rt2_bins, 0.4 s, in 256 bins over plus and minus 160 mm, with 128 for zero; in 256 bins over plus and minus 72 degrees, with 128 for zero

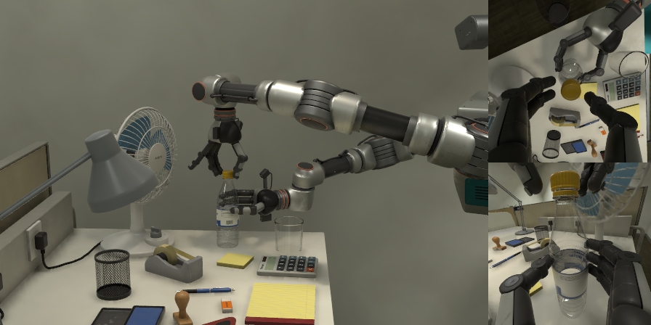R 727 217 112, 60 80 0, 80 -60 1, 50, tips 0 -34 144, 23 34 146, 0 34 146, -23 33 146. L 733 229 218, 0 0 -100, -100 7 0, 45, tips 0 33 145, 23 -30 147, 0 -30 147, -23 -99 132. Base. Camera -126 1886 670, 42 -88 -22, -90 -43 -1

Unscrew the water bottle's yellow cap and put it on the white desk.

0 128 128 128 128 128 128 183 128 128 128 128 128 128 128 128 128 128 128 128 128 127 128 128 128 128 191 128 123 128 128 133 128 128 133 128 128 128 128 128 128 128
